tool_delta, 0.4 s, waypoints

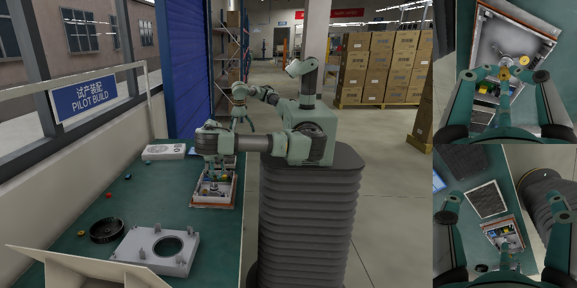R 115 502 1484, -1 100 0, 53 0 -85, 142, tips 0 -82 147, 71 41 146, -71 41 146. L -30 615 1150, 1 100 -1, -72 0 -69, 19, tips 0 17 146, 16 -9 146, -15 -9 147. Base. Camera 1545, -1 36 93, 100 3 0

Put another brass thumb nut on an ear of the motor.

R500500500t500500500i500500500m500500500 L458456533500499502485t500488495i488507493m515509492 B500500500
